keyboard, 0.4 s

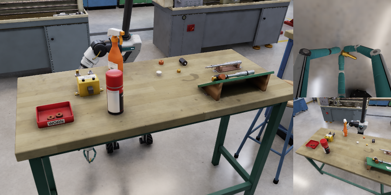R -426 1668 1620, 0 100 -1, -1 1 100, 12, tips 0 -11 198, 11 5 199, -13 5 199. Base. Camera 1714, 1 54 84, 100 -3 0

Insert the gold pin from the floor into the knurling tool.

> r11 x12
